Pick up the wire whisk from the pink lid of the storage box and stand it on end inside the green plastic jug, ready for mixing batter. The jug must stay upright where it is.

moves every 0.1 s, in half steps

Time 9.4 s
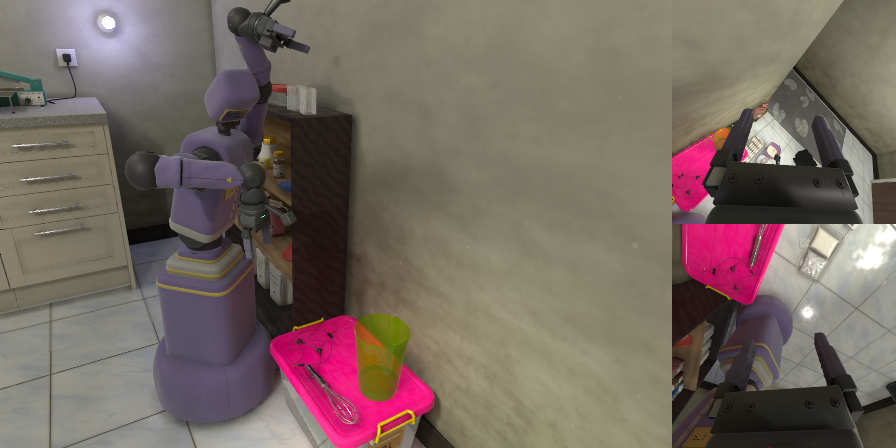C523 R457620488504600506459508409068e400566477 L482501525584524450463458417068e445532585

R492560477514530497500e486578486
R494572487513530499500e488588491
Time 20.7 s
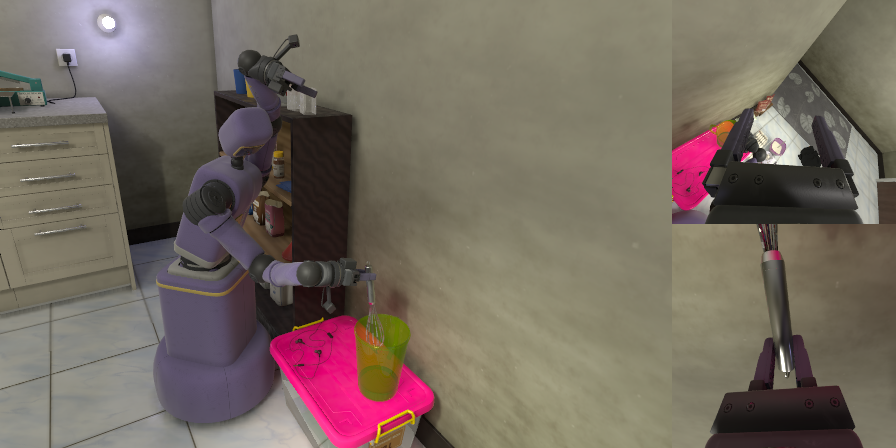C523 R530647506589522540457512590020e451653527 L487527524583527451464458417068e451557582

R486592475515516495500
R487592478514514497500
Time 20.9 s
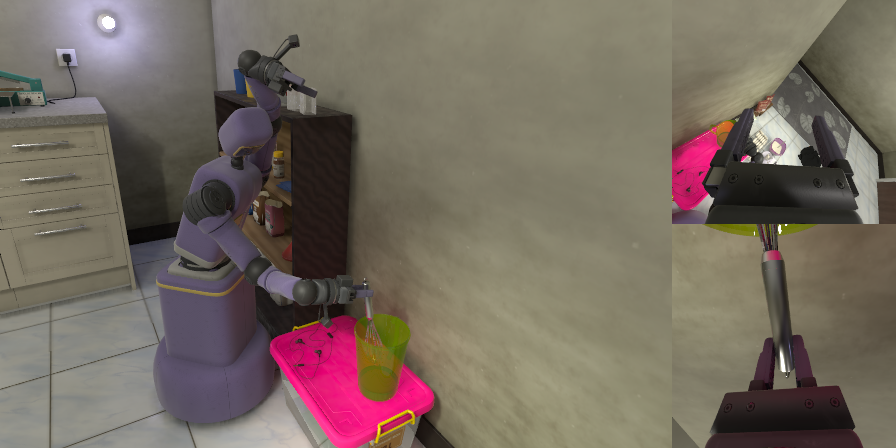C523 R528658503592517535463507593020e448655528 L487527524583527451464458417068e451557582

R488584482511512498500
R490574487509510499500
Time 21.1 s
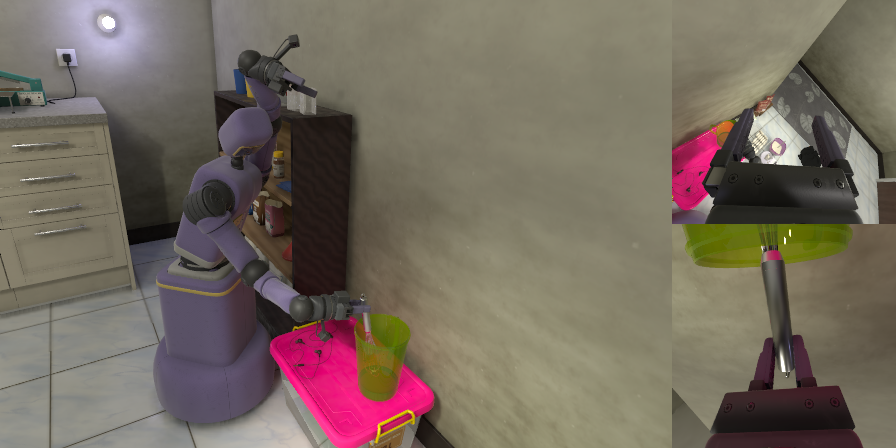C523 R527668500594515532468503595020e446657528 L487527524583527451464458417068e451557582

R492560493504506500500
R493544495503504499500
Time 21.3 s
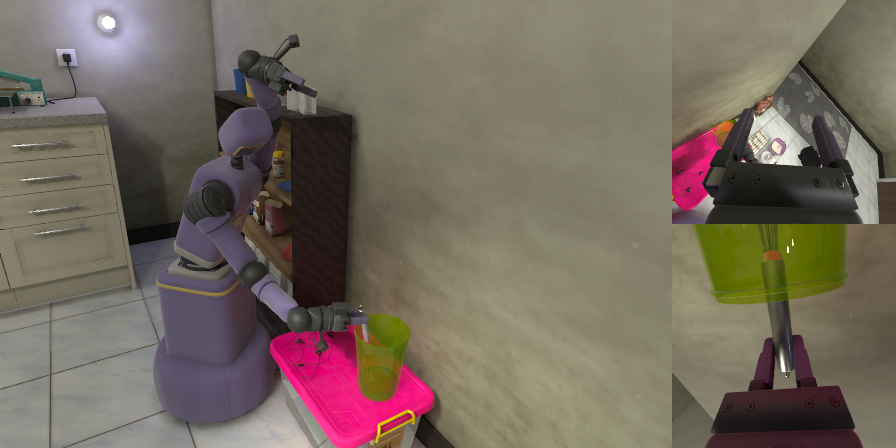C523 R526675499595514530470501595020e445657527 L487527524583527451464458417068e452557582

R494528498
R497516501
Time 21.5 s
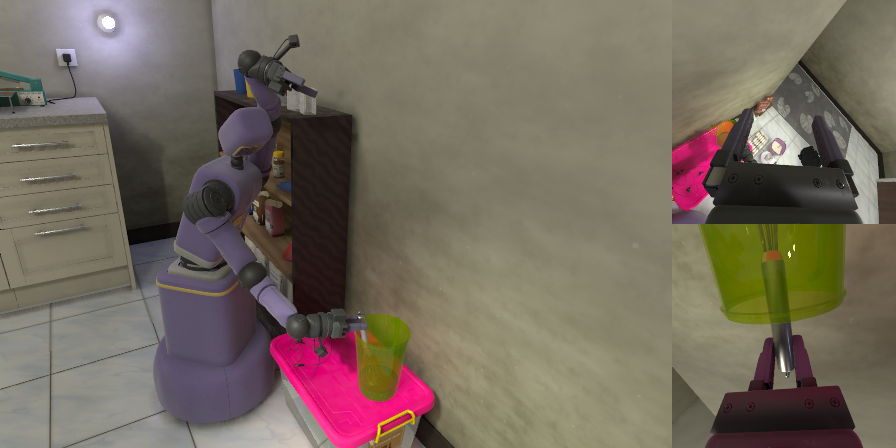C523 R526678499595512529471500596020e445657526 L486527524583527451464458417068e452557582

R497508501
hold
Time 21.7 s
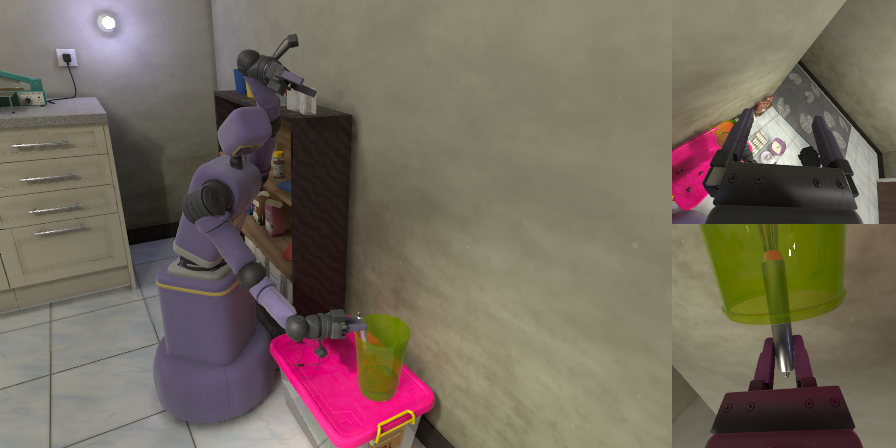C523 R526678498595511529471500596020e445657525 L486527524583527451464458417068e452557582

hold
hold
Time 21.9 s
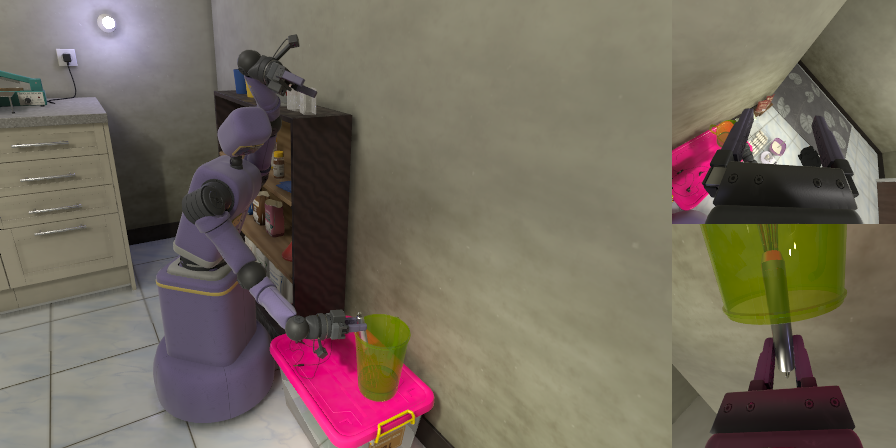C523 R526678498595511529471500596020e445657525 L486527524583527451464458417068e452557582

R500508504499500504525
hold
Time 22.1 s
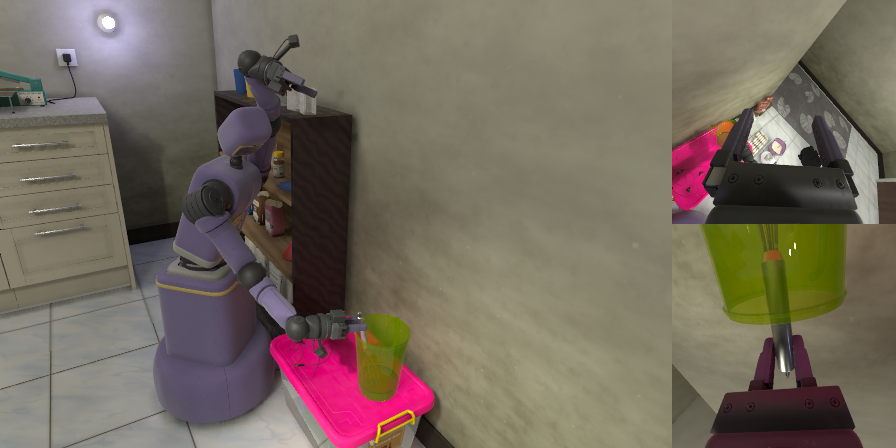C523 R526679498595512529471500596024e445657525 L487527524583527451464458417068e452557582

hold
L493496506498500499500
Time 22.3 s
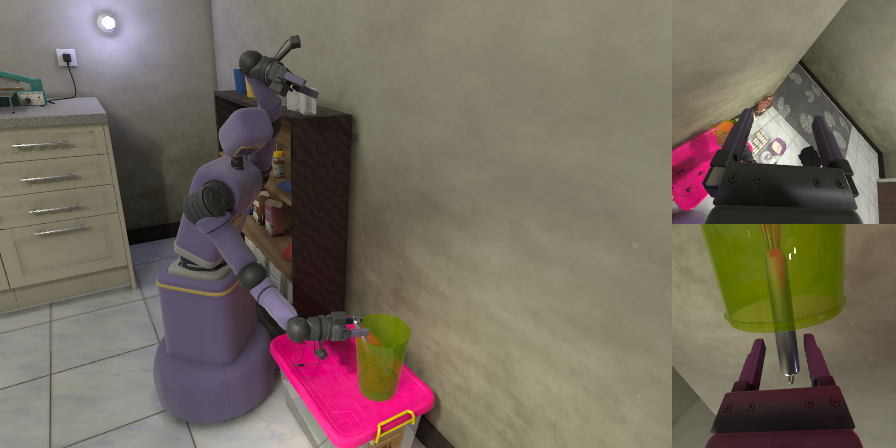C523 R526680499595513529471500596045e445657525 L487527524583527451464458417068e452557582

R493494502
R478492496
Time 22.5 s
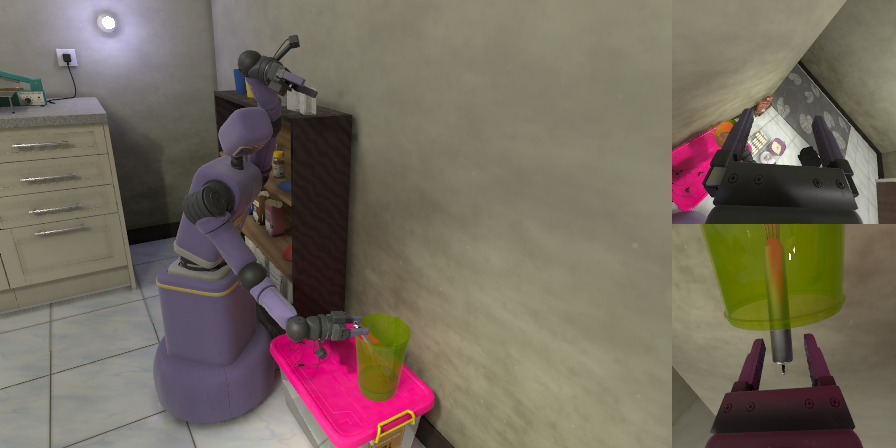C523 R526680499595513529471500596045e444657525 L487527524583527451464457417068e452557583

R459488490
R441480486
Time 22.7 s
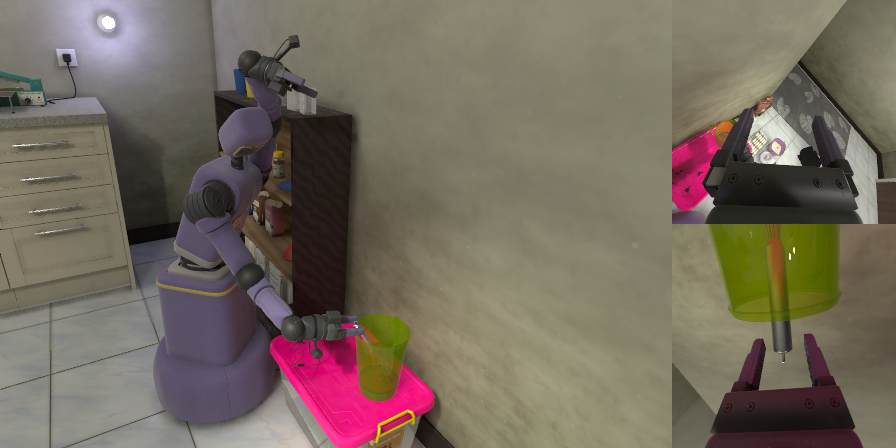C523 R521679497595513529471500596045e442659526 L487527524583527451464457417068e452557583

R432472482
R432464482
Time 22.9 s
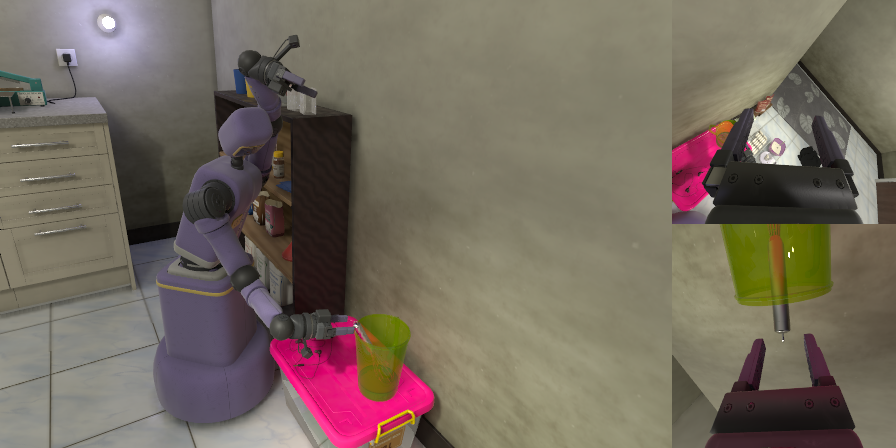C523 R514676495595513528471500596045e438661528 L487527524583527451464457417068e452557583

R437460484
R449462487
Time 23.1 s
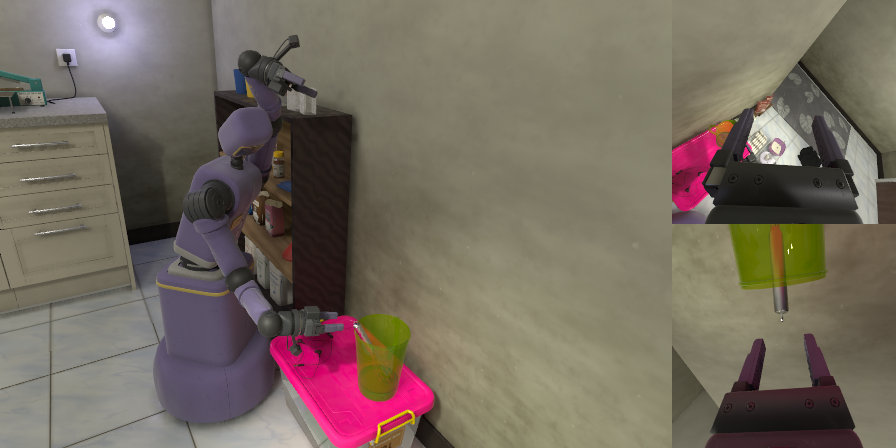C523 R507672493595514528471500596045e434663528 L487527524583527451464457417068e452557583

R465468491
R480482496
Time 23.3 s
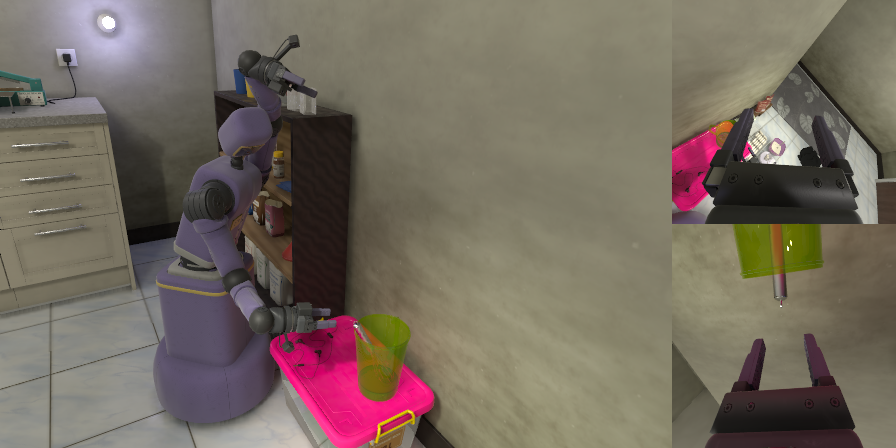C523 R503669492595514529471500596045e432663528 L487527524583527451464457417068e452557583

R494492500
hold
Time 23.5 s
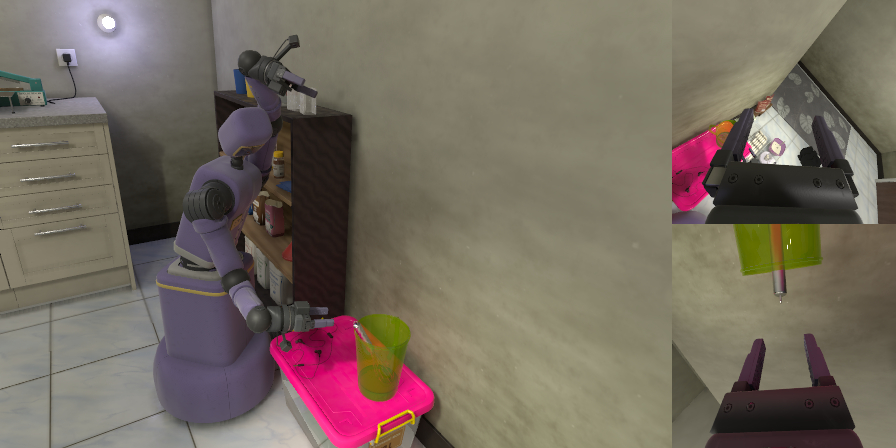C523 R502668491595513529471500596045e432663528 L487527524583527451464457417068e452557583

R499498502
hold
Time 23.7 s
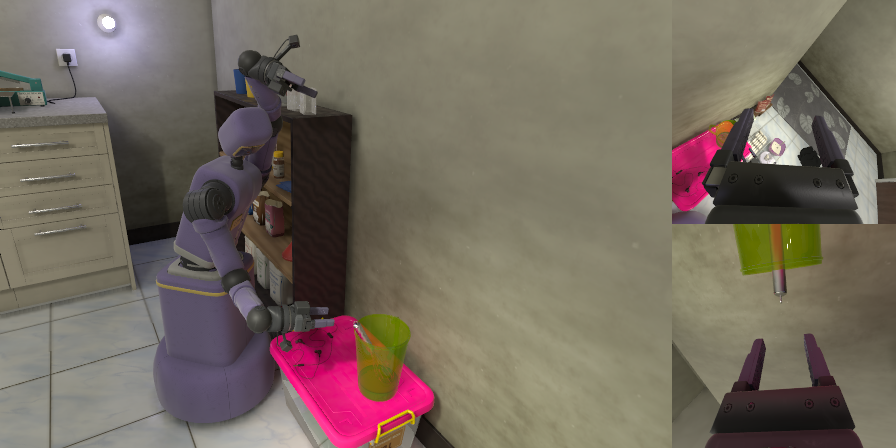C523 R502668491595513529471500596045e432663528 L487527524583527451464457417068e452557583

hold
hold
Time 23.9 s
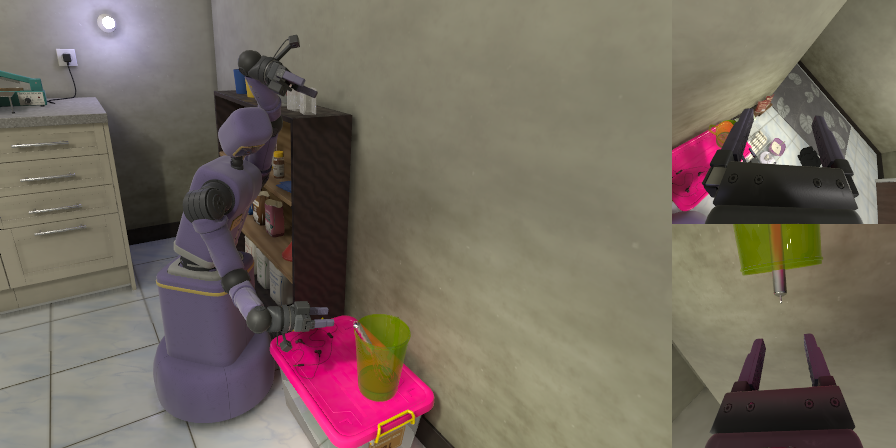C523 R502668491595513529471500596045e432663528 L487527524583527451464457417068e452557583

hold
hold
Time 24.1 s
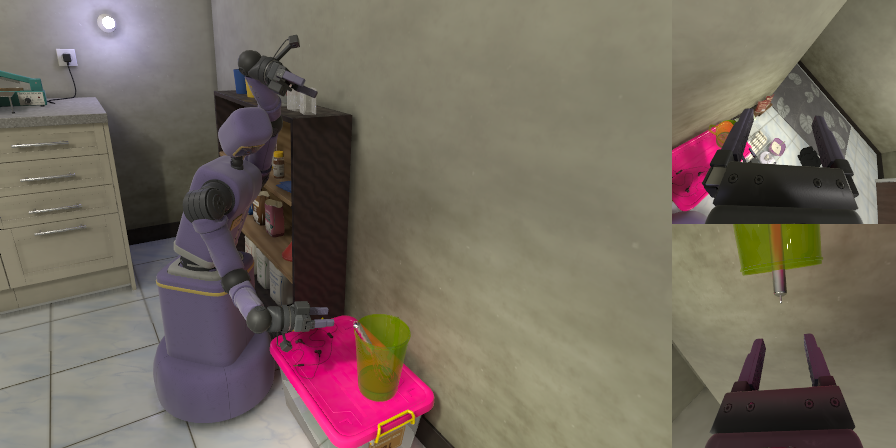C523 R502668491595513529471500596045e432663528 L487527524583527451464457417068e452557583

hold
hold
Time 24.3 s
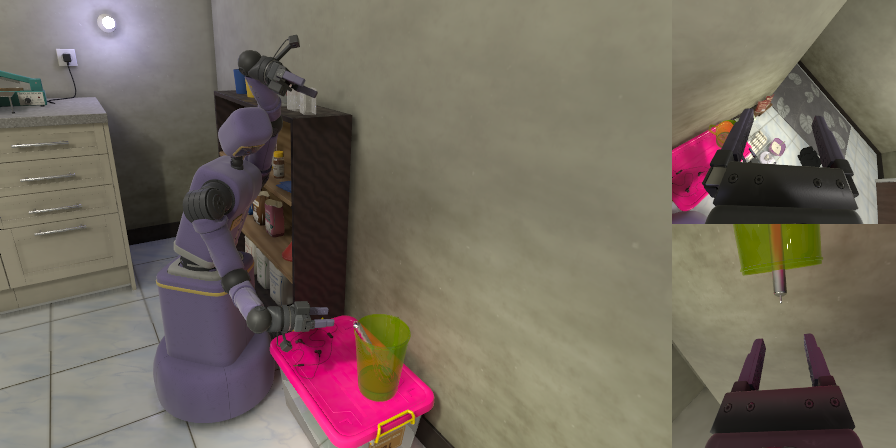C523 R502668491595513529471500596045e432663528 L487527524583527451464457417068e452557583

hold
hold
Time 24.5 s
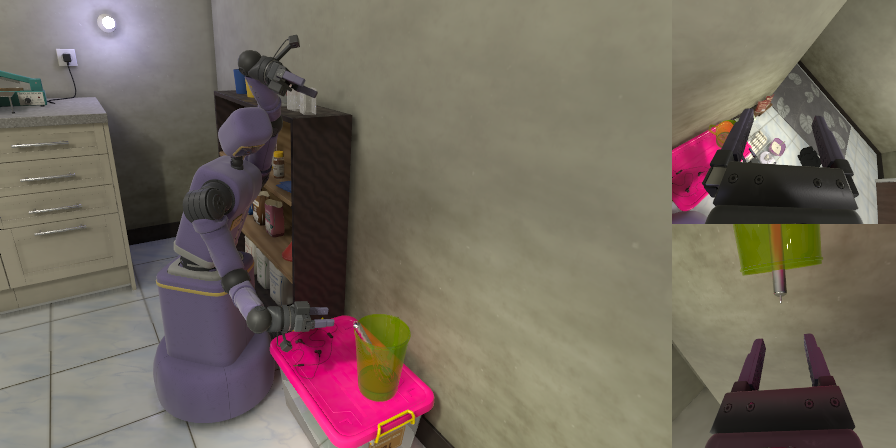C523 R502668491595513529471500596045e432663528 L487527524583527451464457417068e452557583

hold
hold
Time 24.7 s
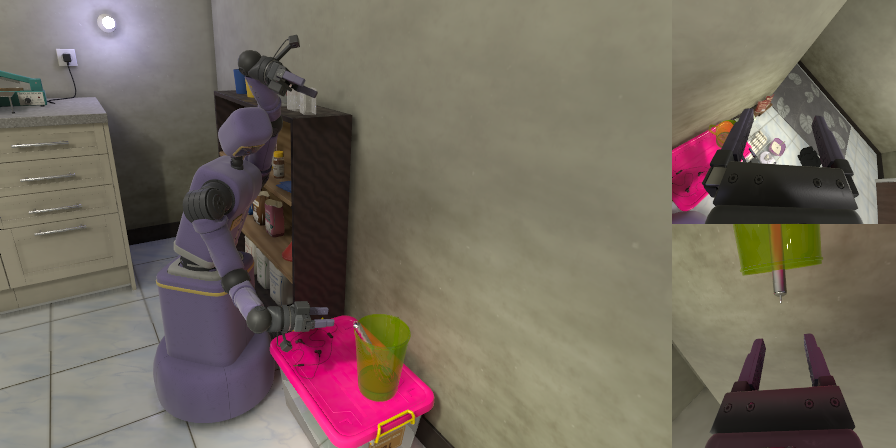C523 R502668491595513529471500596045e432663528 L487527524583527451464457417068e452557583

hold
hold
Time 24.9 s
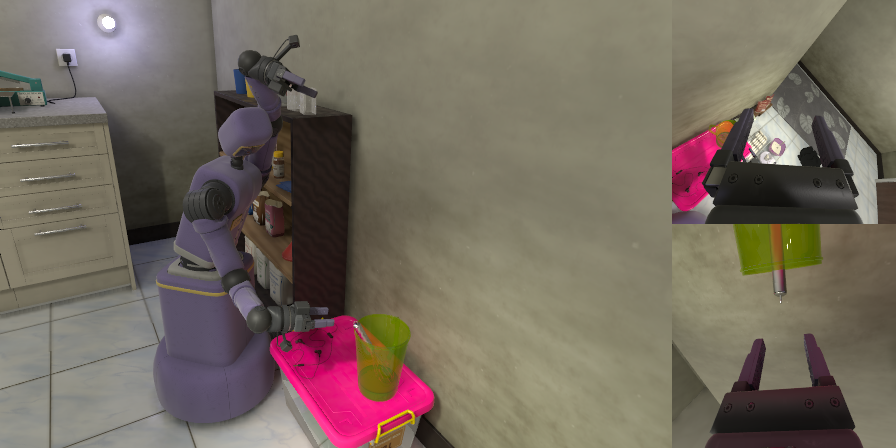C523 R502668491595513529471500596045e432663528 L487527524583527451464457417068e452557583

done
